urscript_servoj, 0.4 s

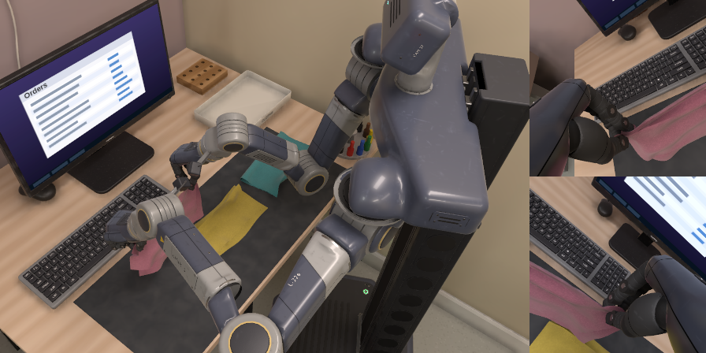R joints -41 36 2 98 -31 -106 42, 481 11 924, 2 5 -100, 95 -31 1, 0, tips 13 37 125, 25 49 125, 4 51 125, -10 43 56, -22 42 51. L joints 57 83 -91 98 68 -55 29, 542 199 922, -1 -5 -100, -95 31 0, 0, tips 12 -36 125, 26 -47 125, 7 -51 126, -10 -43 56, -22 -42 51. Torso joints 544. Base. Camera 187 761 1843, 9 -66 -74, -98 -18 4
servoj([-0.7156, 0.6237, 0.0419, 1.7068, -0.5493, -1.8426, 0.7259]) # right
rq_move(255) # right
set_thumb([0.013, 0.037, 0.125]) # right
set_index([0.025, 0.049, 0.125]) # right
set_middle([0.004, 0.051, 0.125]) # right
set_ring([-0.010, 0.043, 0.056]) # right
set_little([-0.022, 0.042, 0.051]) # right
servoj([0.9891, 1.4495, -1.5941, 1.7107, 1.1918, -0.9594, 0.5105]) # left
rq_move(255) # left
set_thumb([0.012, -0.036, 0.125]) # left
set_index([0.026, -0.047, 0.125]) # left
set_middle([0.007, -0.051, 0.126]) # left
set_ring([-0.010, -0.043, 0.056]) # left
set_little([-0.022, -0.042, 0.051]) # left
set_torso([0.544])
set_base([0.000, 0.000, 0.0000])

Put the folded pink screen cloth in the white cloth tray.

servoj([-0.6132, 0.4965, 0.0884, 1.9290, -0.4635, -1.8626, 0.5254]) # right
rq_move(254) # right
set_thumb([0.018, 0.071, 0.111]) # right
set_index([0.019, 0.033, 0.119]) # right
set_middle([0.005, 0.037, 0.118]) # right
set_little([-0.021, 0.041, 0.051]) # right
servoj([0.8742, 1.4572, -1.6175, 1.8566, 1.0100, -1.0715, 0.8644]) # left
set_thumb([0.019, -0.068, 0.111]) # left
set_index([0.019, -0.035, 0.119]) # left
set_middle([0.004, -0.035, 0.117]) # left
set_base([0.000, 0.000, -0.0003])
